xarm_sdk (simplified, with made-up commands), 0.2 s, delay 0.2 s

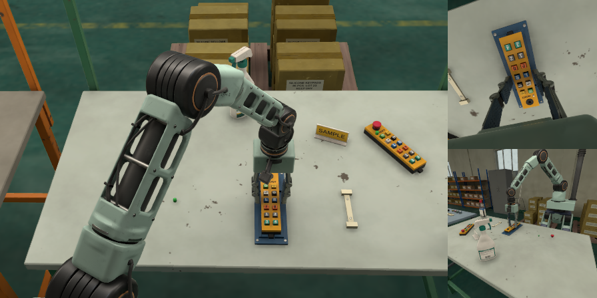R 473 -300 47, 0 1 -100, 0 100 1, 55. Base. Camera -329 -241 1085, 68 5 -73, 4 -100 -3
arm.set_servo_cartesian([472.6, -299.9, 46.6, 179.7, 0.2, -179.9])
arm.set_gripper_position(339)
base.move(0.0, 0.0, 0.0)

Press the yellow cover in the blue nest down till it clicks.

arm.set_servo_cartesian([472.7, -300.0, 56.7, 179.7, 0.2, -179.9])
arm.set_gripper_position(228)
base.move(0.1, 0.0, 0.0)
